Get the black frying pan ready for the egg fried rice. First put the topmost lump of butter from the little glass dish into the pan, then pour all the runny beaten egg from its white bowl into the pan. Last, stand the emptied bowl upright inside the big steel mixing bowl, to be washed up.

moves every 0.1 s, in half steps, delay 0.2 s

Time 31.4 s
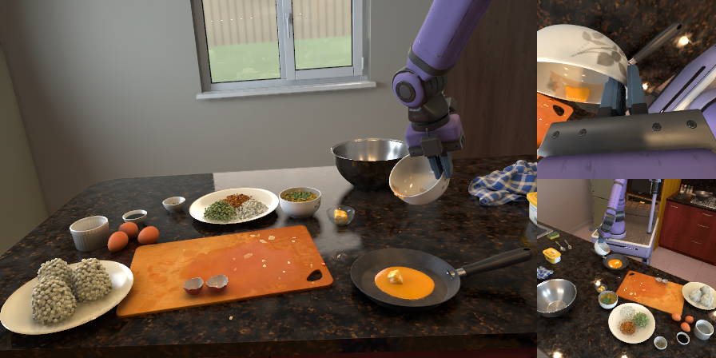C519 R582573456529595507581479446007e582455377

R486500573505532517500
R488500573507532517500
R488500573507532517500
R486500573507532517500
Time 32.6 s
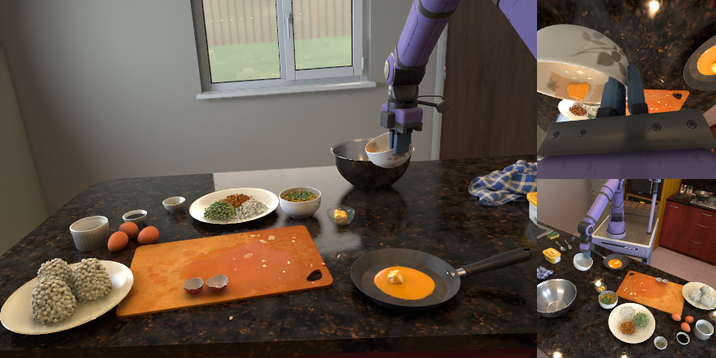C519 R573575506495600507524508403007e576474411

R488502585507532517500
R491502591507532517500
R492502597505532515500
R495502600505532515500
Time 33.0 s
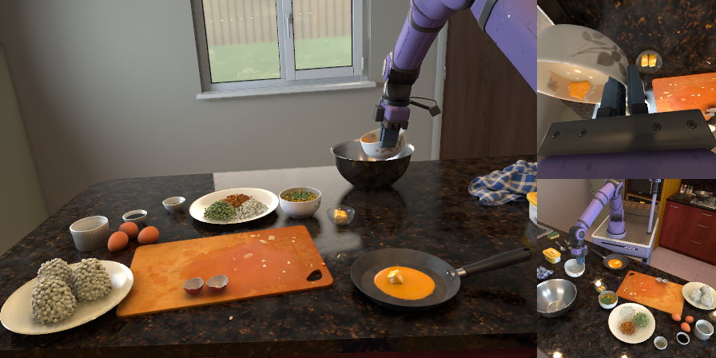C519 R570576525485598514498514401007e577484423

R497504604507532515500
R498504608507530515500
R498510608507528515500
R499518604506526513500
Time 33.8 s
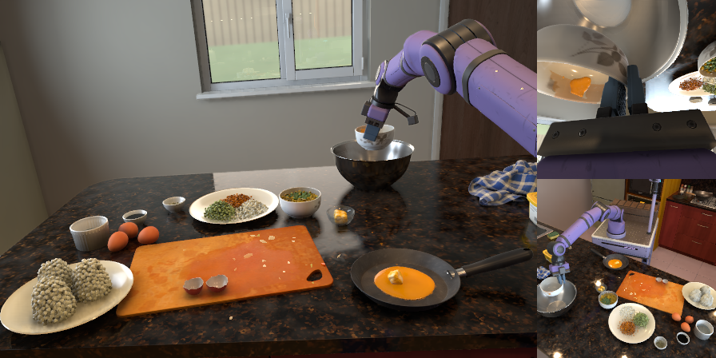C519 R569584567474593527459514410007e585522451

R500514510
R500504500502502500500
hold
hold
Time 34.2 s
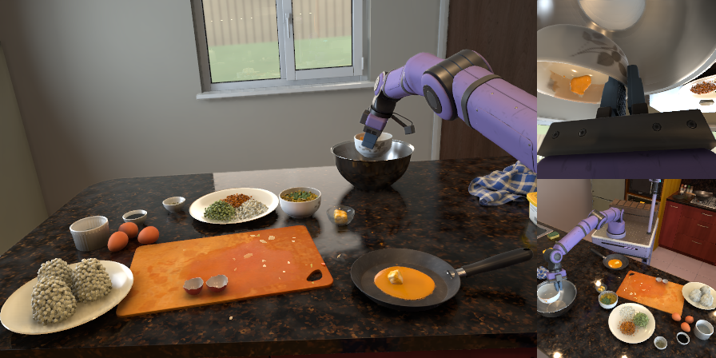C519 R570589571473592527457514411007e587529454

hold
hold
R498494498
R496494499
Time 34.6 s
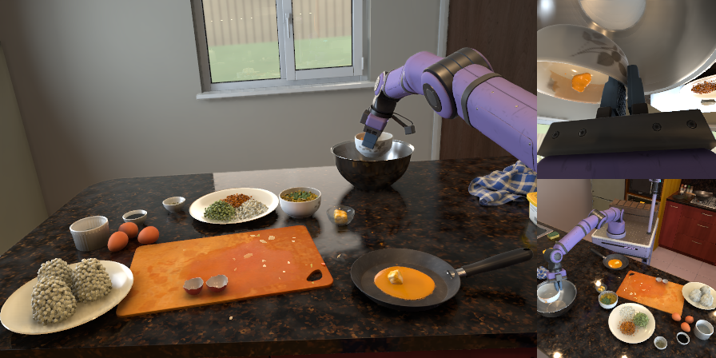C519 R570589571474592528457514411007e587529454

hold
hold
hold
hold
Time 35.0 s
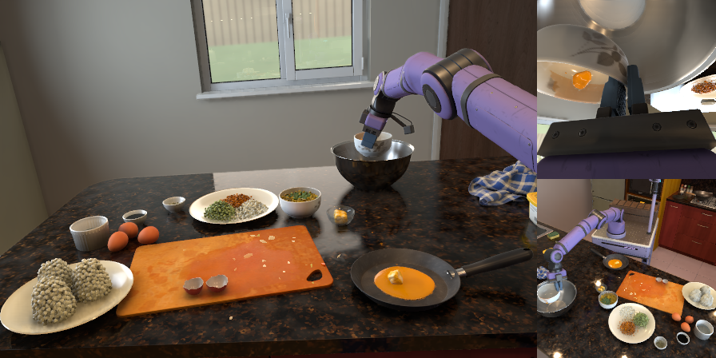C519 R569589571474592528457514411007e587529454

hold
hold
hold
hold
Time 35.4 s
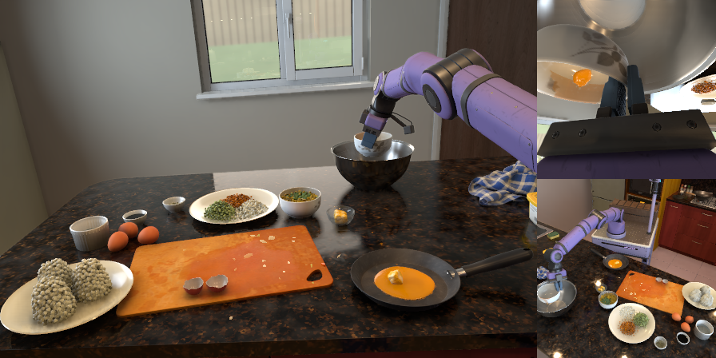C519 R569589571474592528457514411007e587529454

R500496498500500500500
hold
hold
hold
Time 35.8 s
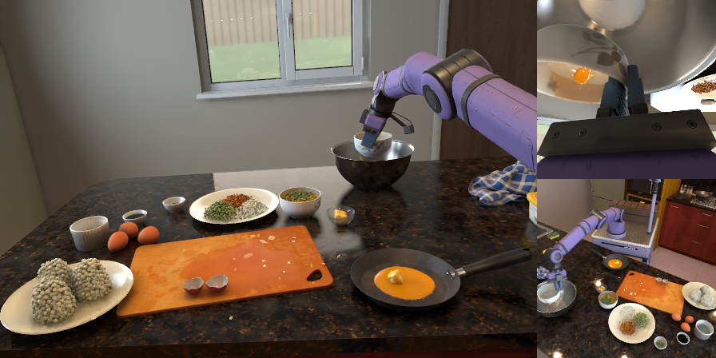C519 R569589571473593527457514411007e587530454

hold
hold
hold
hold
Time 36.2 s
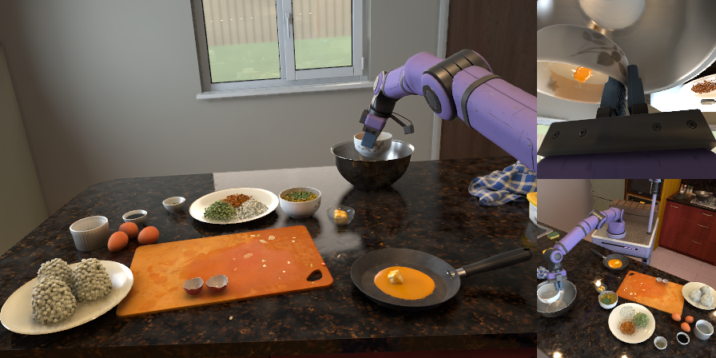C519 R569589571473593527457514411007e587529454

hold
R501514496
R502538498
R500564498
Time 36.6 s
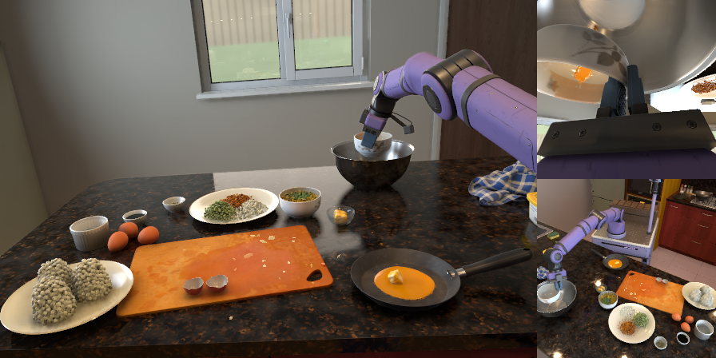C519 R569590571473593527457514411007e587530454

R500578498500498500500
R500576498
R502562498e495540509
R500540498
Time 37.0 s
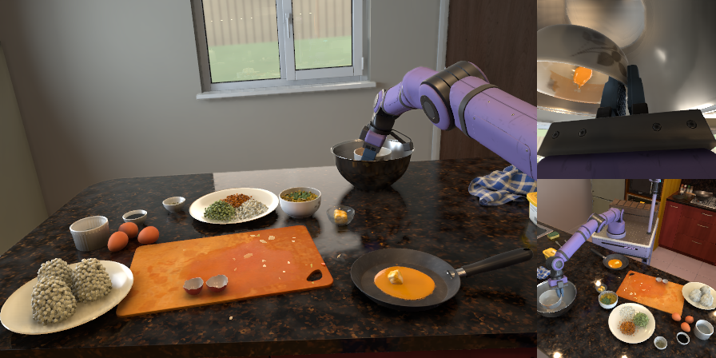C519 R569606571473593526458513410007e587537456

R500524498
R500508498
hold
hold
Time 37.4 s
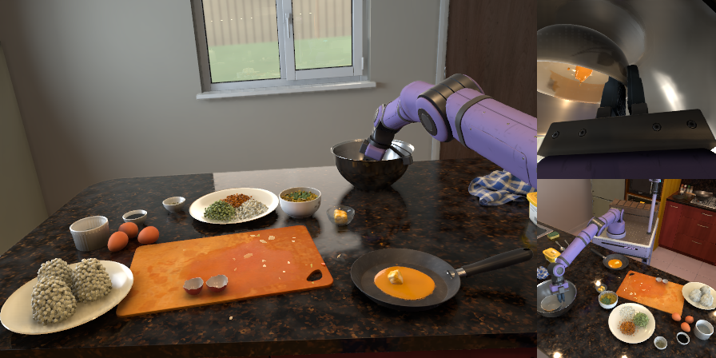C519 R569613571473592527458514410007e586541457

hold
hold
hold
hold
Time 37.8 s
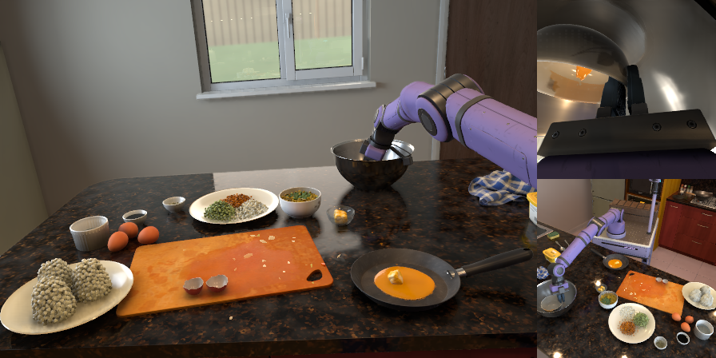C519 R569613571473592527458514410007e586541457

R500498498500500500519
hold
hold
hold
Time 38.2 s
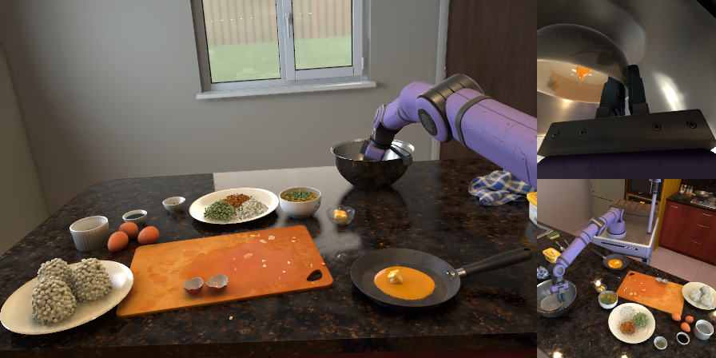C519 R569613571473593527458514410026e586541457

R500496498
R500482498
R501462496
R501438494
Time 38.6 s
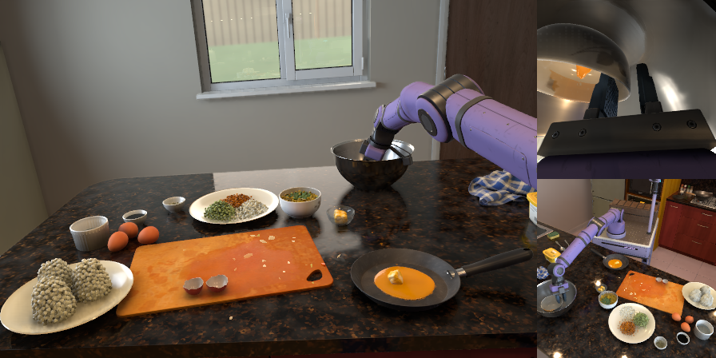C519 R569612571473593527458514410026e586541457

R501420492500500500506
R501410484
R504402475500500500523
R506402462
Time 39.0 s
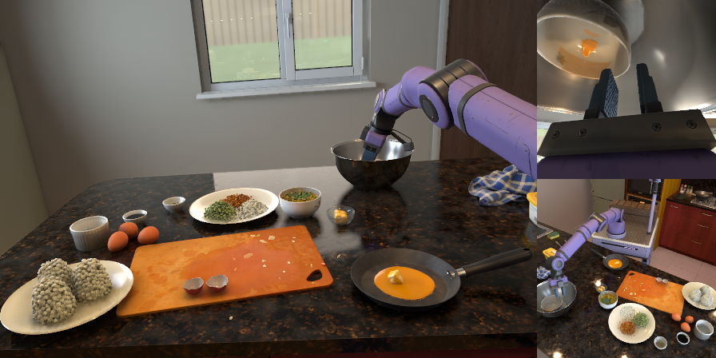C519 R569597570473592527458514410032e586530454

R510408452500500500521
R509426448
R507440446500500500510
R507458456
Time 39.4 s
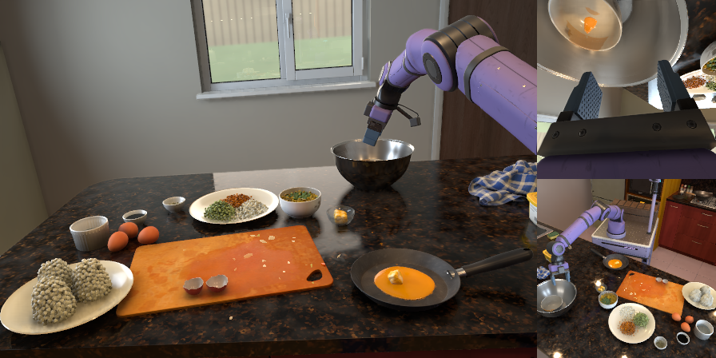C519 R571578561473592527458514410070e584510445

R507470468
R503486483
hold
hold
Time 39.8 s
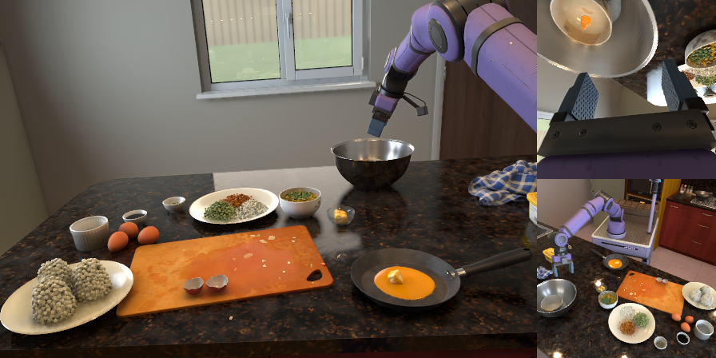C519 R572572554473592527458514411080e583500439

hold
hold
hold
R502498498
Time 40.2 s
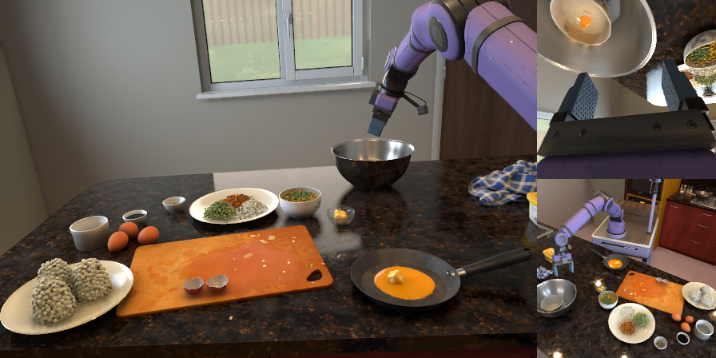C519 R572572554473592527458514410080e583500439

hold
hold
hold
hold
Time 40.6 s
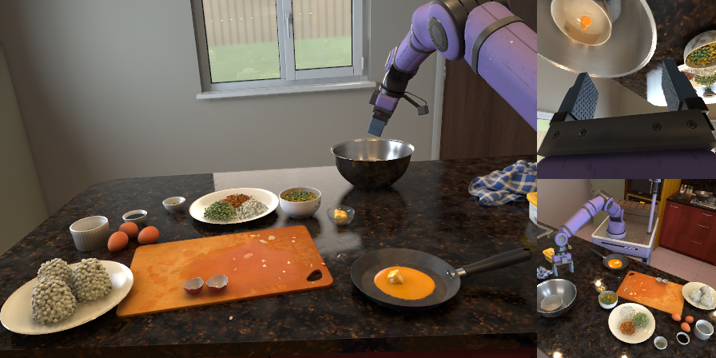C519 R573572554473592527458514410080e583500439

hold
hold
hold
hold
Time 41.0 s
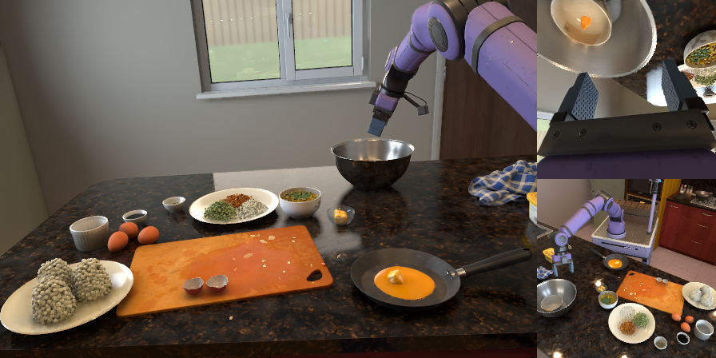C519 R573572554473592527458514410080e583500439

hold
hold
hold
hold
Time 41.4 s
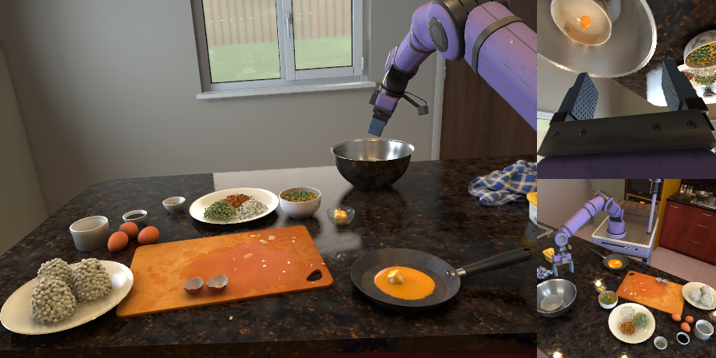C519 R573572554473592527458514410080e583500439

hold
hold
hold
hold
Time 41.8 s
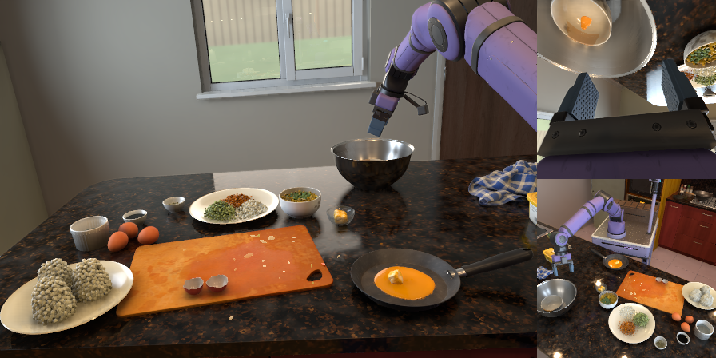C519 R573572554473592527458514410080e583500439

done
